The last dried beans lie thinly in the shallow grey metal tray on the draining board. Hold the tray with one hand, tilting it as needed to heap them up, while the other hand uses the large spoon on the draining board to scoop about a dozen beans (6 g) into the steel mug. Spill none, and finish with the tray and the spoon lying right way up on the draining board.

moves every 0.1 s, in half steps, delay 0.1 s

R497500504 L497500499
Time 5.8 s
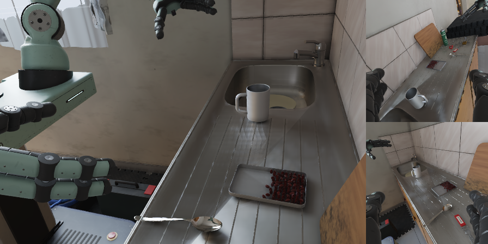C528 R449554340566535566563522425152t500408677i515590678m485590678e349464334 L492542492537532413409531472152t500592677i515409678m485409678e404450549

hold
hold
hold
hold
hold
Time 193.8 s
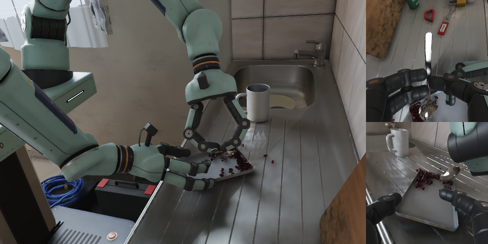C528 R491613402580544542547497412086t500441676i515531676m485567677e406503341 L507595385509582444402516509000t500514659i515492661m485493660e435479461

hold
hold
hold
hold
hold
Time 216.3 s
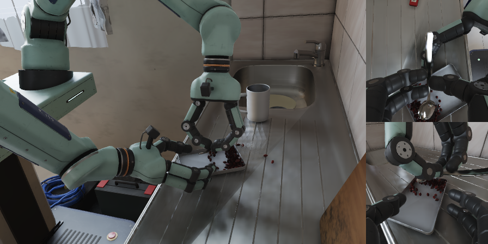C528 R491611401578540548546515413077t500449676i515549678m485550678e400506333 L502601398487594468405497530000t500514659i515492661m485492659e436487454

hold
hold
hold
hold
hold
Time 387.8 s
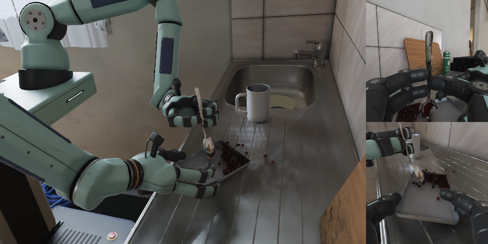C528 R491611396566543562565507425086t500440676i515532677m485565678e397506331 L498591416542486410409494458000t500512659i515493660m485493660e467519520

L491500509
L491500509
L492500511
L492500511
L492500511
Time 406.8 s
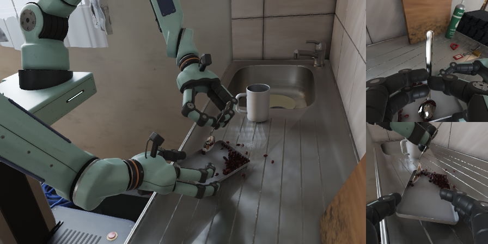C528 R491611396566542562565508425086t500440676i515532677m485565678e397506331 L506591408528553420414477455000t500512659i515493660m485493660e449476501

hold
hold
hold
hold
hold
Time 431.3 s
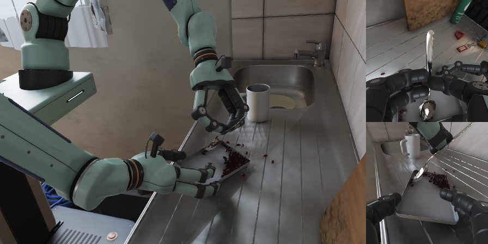C528 R491611396566543562565508425086t500440676i515532677m485565678e397506331 L511593402514572432417472452000t500512659i515494660m485493660e445475488

L503480483512514510500
L500480487514516511500
R495502503499500498500 L496486502517518507500
R494502501498500496500 L494494521518520505500
R493504499496500495500 L492502539519522502500
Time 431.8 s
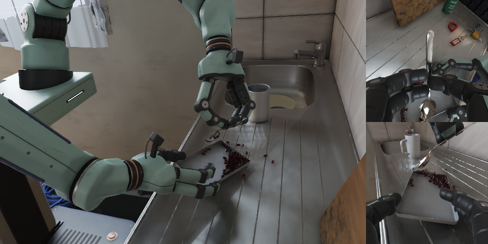C528 R491612396566542562566507425086t500440676i515532677m485565678e397506331 L511589400499581441413471461000t500512659i515494660m485493660e441476475

R494506496492500493500 L490506552519526498500
R493508495488500490500 L488510557518526496500
R490508494486500489500 L488510557519526498500
R491506495486500489500 L489510559521526497500
R491502495486500489500 L489510559521526497500
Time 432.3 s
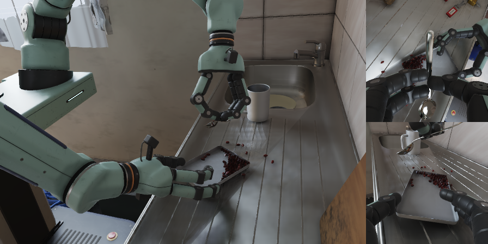C528 R490613393570543557566493425086t500440676i515532677m485565678e396507330 L508591416488591460405478479000t500512659i515494660m485493660e440476473

R491498495486500489500 L489510559519526498500
R492494497486500489500 L489512559519526498500
R493494499486498489500 L486512558521526497500
R493492499483498488500 L486512558521526497500
R493492499483498488500e512512505 L486510558521526497500
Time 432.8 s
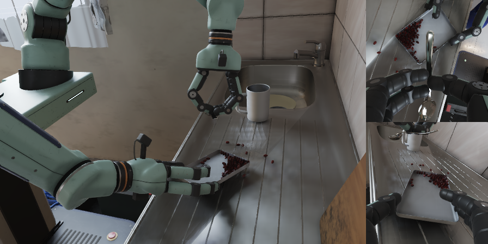C528 R489612391574543552565476428086t500440676i515532677m485565678e396504330 L505594432483596480401483499000t500512659i515494660m485493660e440476472

R492492502486498489500e512512505 L488512557521526497500
R493492499486500489500m500467497 L489516550521524497500
R493492499488500490500 L491524545522520496500
R494496501492500493500 L493536537524518495500
R496500502494500496500 L497546526526516494500
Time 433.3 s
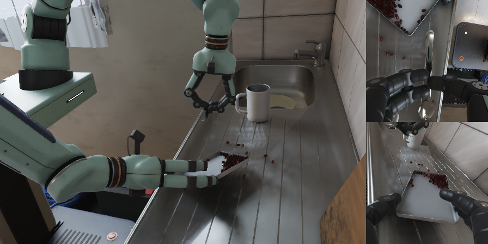C528 R488610390577543548563463432086t500440676i515532677m485565677e395501331 L503600445485599502403485516000t500512659i515494660m485493660e438477467

R496500502 L500550518524512495500
R495500504499498498500m500469498 L499546516522510494500
R495500504 L498536514517508494500
L497522508511506495500
Rt500521499i500501500m500468498 L497510504505502497500
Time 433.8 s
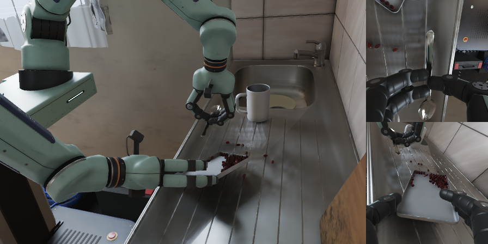C528 R488610390577543548563462432086t500441677i515532677m485566677e395501332 L504610449489598519404485522000t500512659i515494660m485493660e438485458

hold
hold
Rm500467498
Rm500466497 L497500504
hold
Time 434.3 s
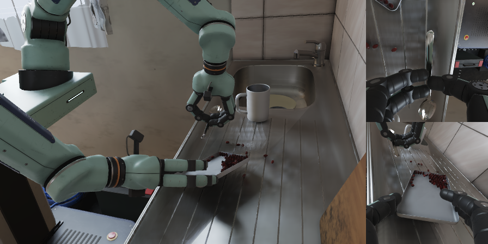C528 R488610390577543548563462432086t500441677i515533677m485566677e395501332 L504610449490597520404485522000t500512659i515494660m485493660e437486457

hold
Rt500522499i500500499m500468498
hold
hold
Rm500466498
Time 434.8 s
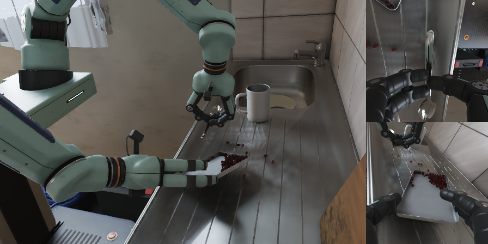C528 R488610390577543548563462432086t500441677i515533676m485566677e395501332 L504610449490597520404485522000t500512659i515494660m485493660e437486457

hold
hold
hold
L496508502
L496516502502500499500
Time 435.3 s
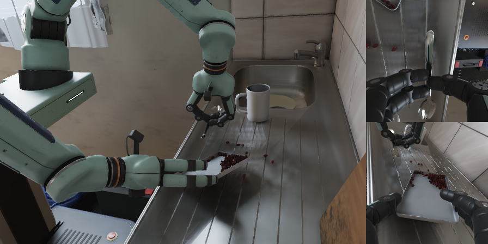C528 R488610390577543548563462432086t500441677i515533676m485566677e395501332 L504611449490597520404485522000t500512659i515494660m485493660e438486457

L496526502504500500500
L498530501
L496528502503500501500
L497522504
L496512502
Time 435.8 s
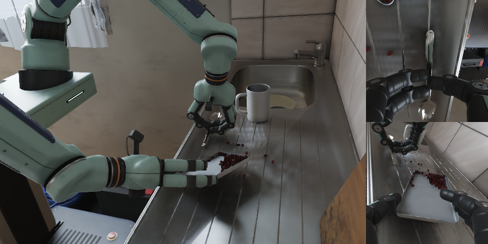C528 R488610390577543548563462432086t500441677i515533676m485566677e395501332 L504617449489597523404484521000t500512659i515494660m485493660e439491455

L496506502
Lt500500499i500498499m500498499
Lt500507501i500490500m500491500
Lt500511502i500487500m500487500
Lt500512502i500487501m500487501
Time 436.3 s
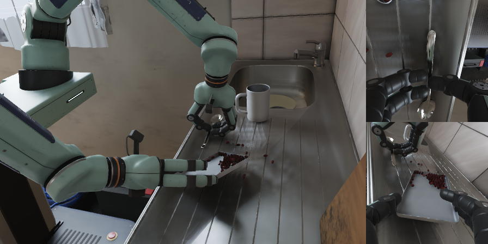C528 R488610390577543548563462432086t500441677i515533676m485566677e395501332 L504618449489597522404484521007t500517659i515487660m485487660e440492454

Lt500508499m500492500
Lt500503499
Lt500500499
hold
hold
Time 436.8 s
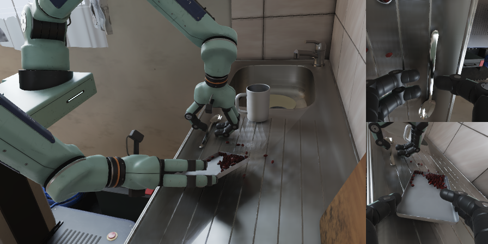C528 R488610390577543548563462432086t500441677i515533676m485566677e395501332 L504618449489597522404484521022t500524659i515479660m485479660e440492454

hold
hold
hold
hold
hold
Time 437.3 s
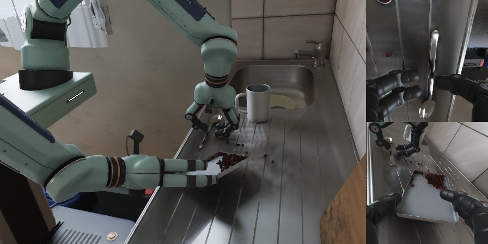C528 R488610390577543548563462432086t500441677i515533676m485566677e395501332 L504618449489597522404484521022t500523659i515479660m485479660e440492454

hold
hold
L497494504
L497488504
L496476502
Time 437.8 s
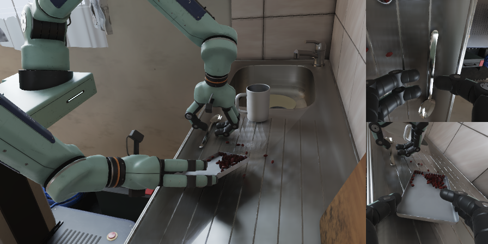C528 R488610390577543548563462432086t500441677i515533676m485566677e395501332 L504617449489597522404484521022t500523659i515479660m485479660e439491455

L496466502
L496460502
L496462502
L497472504
L497482504e523542493
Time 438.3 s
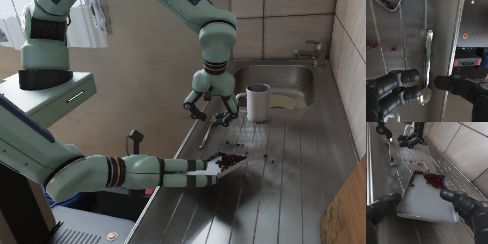C528 R488610390577543548563462432086t500441677i515533676m485566677e395501332 L504608449489597522404484521022t500523659i515479660m485479660e437486456

Rt500523499i500499501m500465498
hold
hold
Rm500467499
Rt500522499m500469499
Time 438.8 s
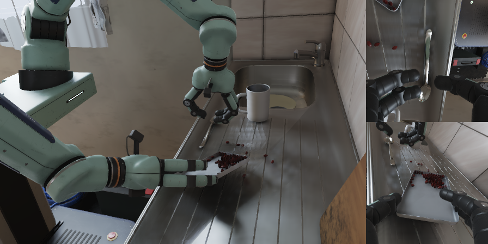C528 R488610390577543548563462432086t500441677i515532677m485566677e395501332 L504607449489597522404484521022t500523659i515479660m485479660e436485456

hold
hold
Rt500521499i500501500m500468499
hold
hold
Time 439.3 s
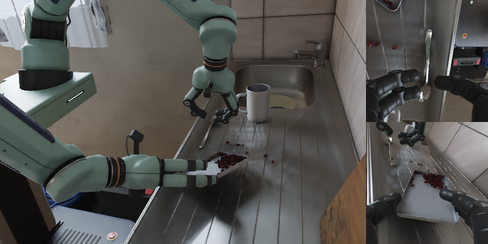C528 R488610390577543548563462432086t500441677i515533677m485566677e395501332 L504607449489597522404484521022t500523659i515479660m485479660e436485456

Rt500520499m500467498
Rt500521499m500466498
Lt500499500i500501500
L500500500499504498500
L501502497497508499500t500497499i500502499m500502499
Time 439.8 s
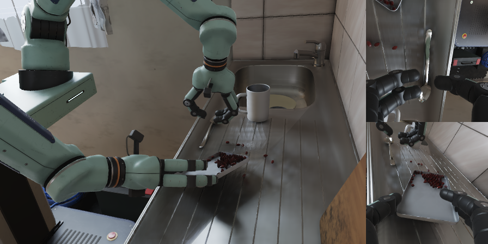C528 R488610390577543548563462432086t500441677i515533677m485566677e395501332 L504607449489597522404484522021t500523659i515479660m485479660e436485456

L505506491495514498500t500498500i500502500m500502500
L511508486493520495500m500501500
L515510481490526494500t500498499i500502499m500502499
L516512479490528494500t500501500i500501500m500501500
L516514479488530493500t500500501i500499500
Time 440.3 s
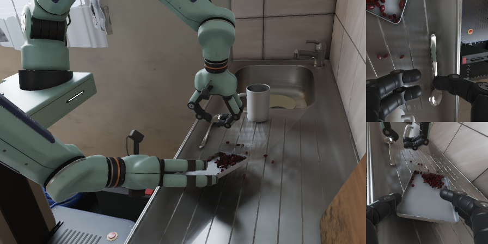C528 R488610390577543548563462432086t500441677i515533677m485566677e395501332 L508610444496598517410489541016t500520658i515482660m485481659e437485458

L518514478488532493500t500500501i500499501m500500501
L518512478488532493500
L517514476488532493500
L516514479489530492500
L515512481489528492500
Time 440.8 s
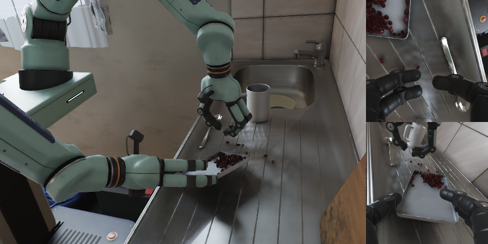C528 R488610390577543548563462432086t500441677i515533677m485566677e395501332 L513613438505600507423499564017t500520659i515481660m485481660e440485461

L512508483490522494500
L506506490494514496500
L503504496496508497500
hold
hold
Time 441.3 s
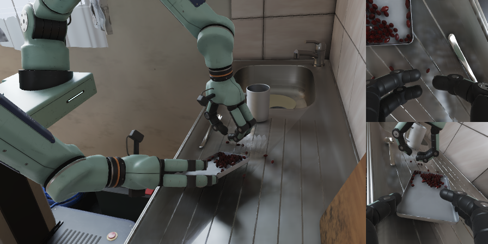C528 R488610390577543548563462432086t500441677i515533677m485566677e395501332 L516615434509600501434505575017t500520659i515481660m485481660e443486465

L496500502
hold
hold
hold
hold
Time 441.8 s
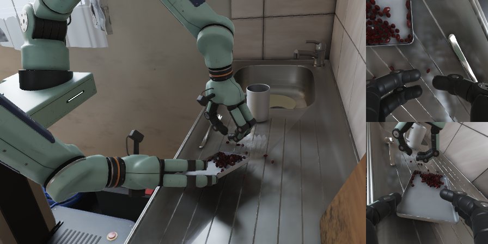C528 R488610390577543548563462432086t500441677i515533677m485566677e395501332 L516615434509600500434506575017t500520659i515481660m485481660e443485465

hold
hold
hold
hold
hold
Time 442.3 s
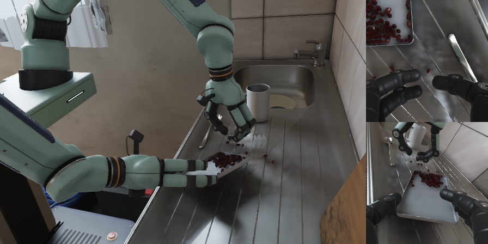C528 R488610390577543548563462432086t500441677i515533677m485566677e395501332 L516615434509600500434506575017t500520659i515481660m485481660e443485465

hold
hold
hold
hold
hold
